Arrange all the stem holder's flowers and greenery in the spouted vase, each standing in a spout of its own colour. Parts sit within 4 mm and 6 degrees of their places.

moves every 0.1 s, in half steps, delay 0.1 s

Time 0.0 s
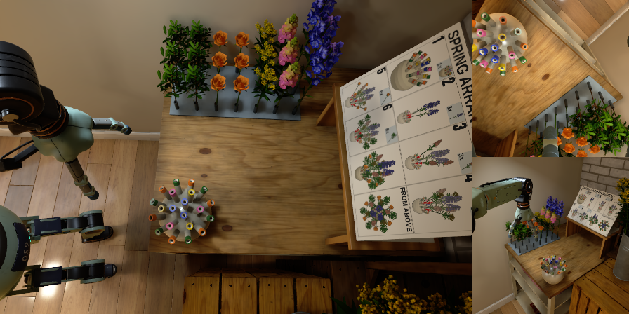C571 R435642301500600500483500598142t500418647i571541647m429541647e355587267

hold
B500501500
B501504498
B503508496
B505513495
B506517494
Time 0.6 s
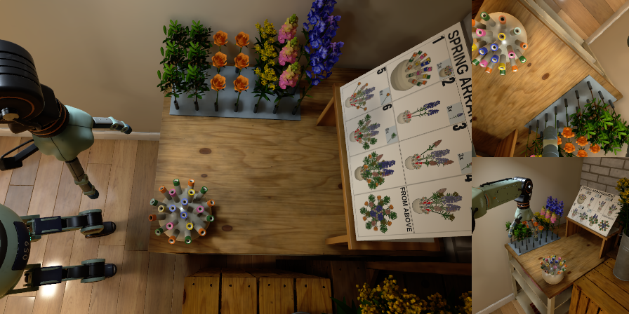C571 R436642302500600500483500599142t500418647i571541647m429541647e356587270

B507521492
B509524490
B510527489
B511530488
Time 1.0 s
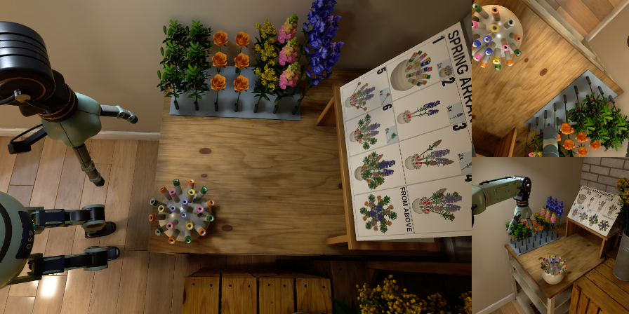C571 R438642310500600500486500599142t500418647i571541647m429541647e358587281

B512532488
B513534487
B513535486
B513537485
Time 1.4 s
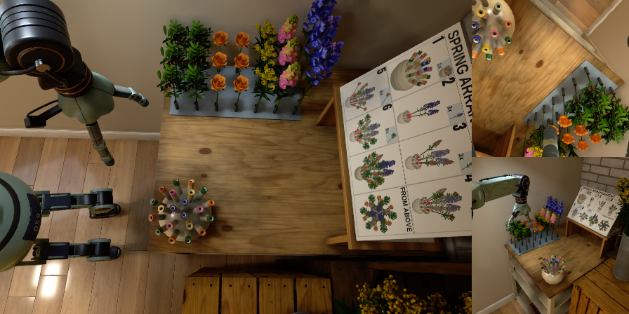C571 R443642321500600500490500599142t500418647i571541647m429541647e362587295

B514537485
B514537485
B514537485
B513537485
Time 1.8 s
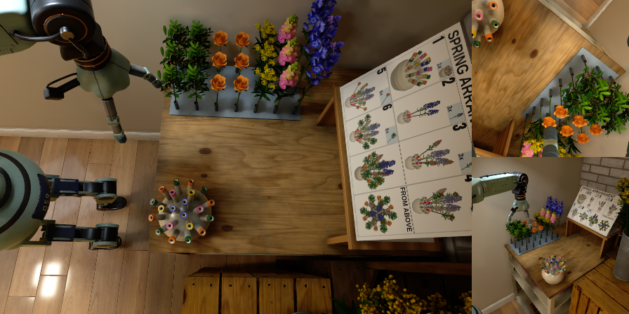C571 R449642333500600500494500600142t500418647i571541647m429541647e367587311

B513535486
B512534487
B512532487
B511529488
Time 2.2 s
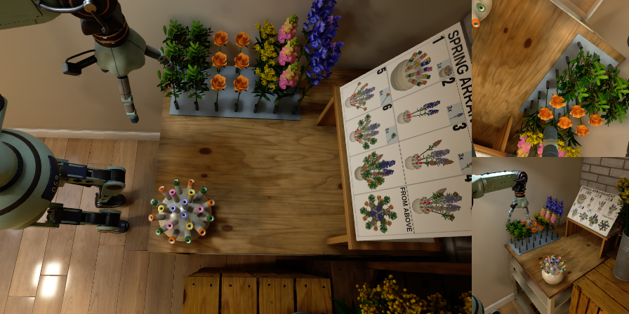C571 R455642344500600500498500600142t500418647i571541647m429541647e371587325

B510527489
B508523491
B507519493
B505516494
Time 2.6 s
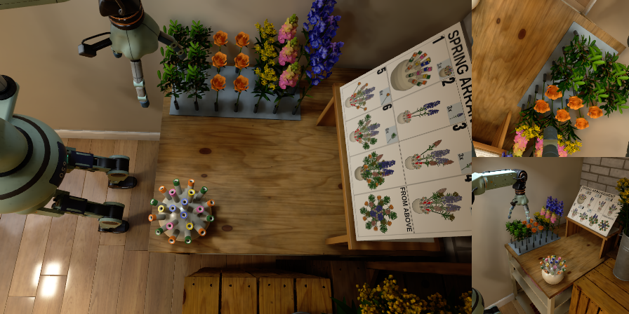C571 R460642352500600500502500600142t500418647i571541647m429541647e375587335

B504512495
B503508497
hold
hold
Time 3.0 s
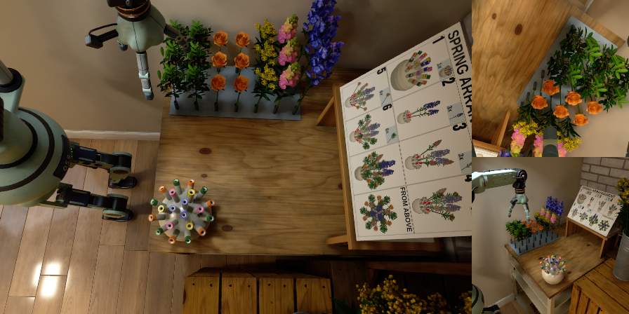C571 R462642355500600500503500600142t500418647i571541647m429541647e377587338

hold
hold
hold
hold
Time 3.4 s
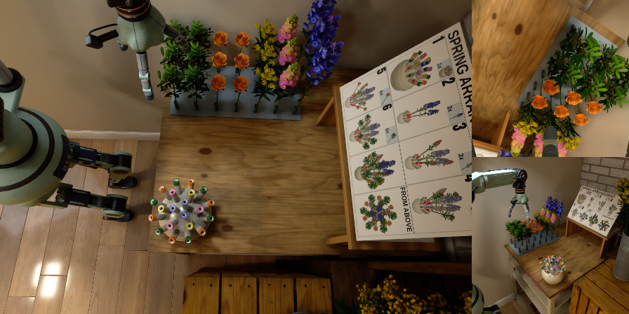C571 R462642355500600500503500600142t500418647i571541647m429541647e377587338

hold
R506508498499504498500t500508500i493496500m507496500
R513520497497508497500t500512500i490494500m510494500
R523538494496516495500t500511500i490495500m510495500
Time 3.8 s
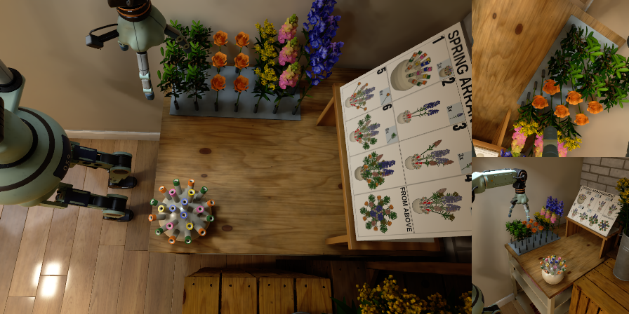C571 R463643355501600500505500600138t500423647i567538647m433538647e377587338

R531554490494524492500t500508499i491495499m509495499
R535566489492530491500t500506500i491495500m509495500
R535570486493532488500t500505500i491494500m509494500
R531572484493534485500t500506500i490494500m510494500
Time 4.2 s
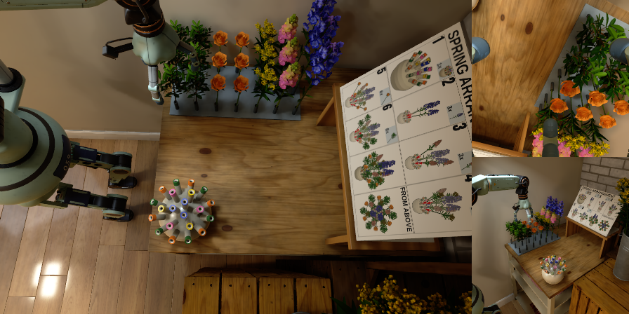C571 R469656352505600494524504597112t500434647i555532647m445532647e381589339

R527570482494534484500t500507500i490494500m510494500
R523566484497532481500t500508500i490494500m510494500
R517564483499532480500t500508500i490494500m510494500
R510560484500532479500t500508500i490494500m510494500
